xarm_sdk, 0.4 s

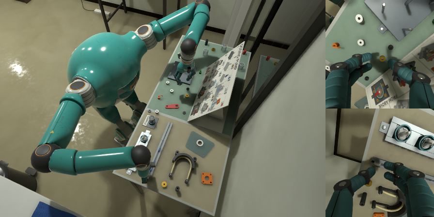R 508 -302 81, -1 0 -100, -61 80 1, 16, tips 0 -17 146, 12 16 147, -12 16 146. L 376 204 112, 0 0 -100, 55 84 0, 30, tips 0 24 145, 12 -23 147, -12 -23 147. Base. Camera 690 -416 965, -30 41 -86, 81 59 0
right.set_servo_cartesian([508.2, -301.6, 81.3, 179.5, -0.2, -142.8])
right.set_gripper_position(105)
right.move_thumb(0.0, -16.9, 145.6)
right.move_index(11.5, 15.8, 146.6)
right.move_middle(-11.5, 15.8, 146.2)
left.set_servo_cartesian([375.5, 204.5, 112.4, 180.0, 0.3, 146.8])
left.set_gripper_position(201)
left.move_thumb(0.0, 23.9, 145.4)
left.move_index(11.5, -22.9, 146.9)
left.move_middle(-11.5, -23.1, 146.9)
base.move(0.0, 0.0, 0.0)

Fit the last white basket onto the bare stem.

right.set_servo_cartesian([514.6, -304.5, 53.6, 179.9, 0.3, -143.3])
right.set_gripper_position(106)
right.move_thumb(0.0, -16.8, 145.7)
right.move_index(11.5, 15.7, 146.5)
right.move_middle(-11.5, 15.9, 146.2)
left.set_servo_cartesian([375.4, 204.6, 111.6, 180.0, 0.2, 146.8])
left.move_thumb(0.0, 24.2, 145.5)
left.move_index(11.5, -22.8, 146.9)
left.move_middle(-11.5, -23.0, 147.0)
base.move(0.0, -0.1, 0.0)
